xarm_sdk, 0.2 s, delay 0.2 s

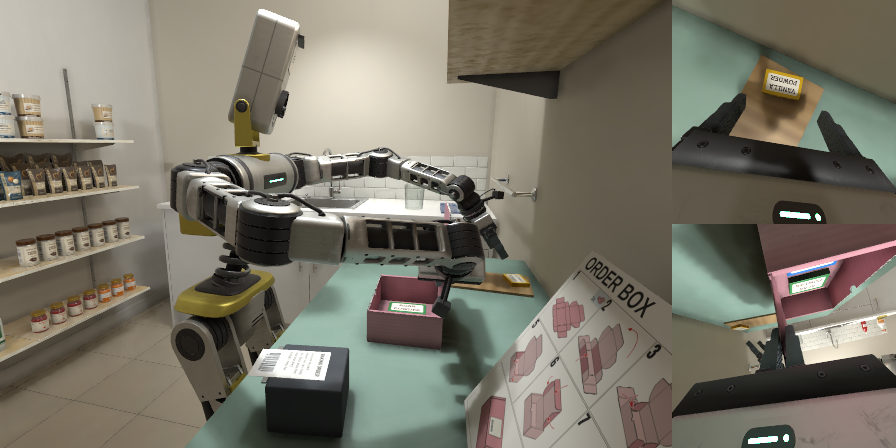R 520 -82 136, -12 81 -57, -99 -13 2, 7. L 654 313 109, 53 11 -84, 20 -98 0, 100. Base. Camera 539 -848 405, -30 93 -20, 95 31 0
right.set_servo_cartesian([520.3, -82.4, 135.7, 177.6, 55.4, -84.2])
right.set_gripper_position(51)
left.set_servo_cartesian([654.5, 312.7, 109.2, -179.8, -32.9, 11.7])
left.set_gripper_position(775)
base.move(0.0, 0.0, 0.0)

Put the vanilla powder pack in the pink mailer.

right.set_servo_cartesian([520.4, -82.3, 135.9, 177.5, 55.4, -84.3])
right.set_gripper_position(0)
left.set_servo_cartesian([695.3, 322.6, 39.6, -179.7, -32.8, 11.6])
base.move(-0.1, 0.0, 0.0)
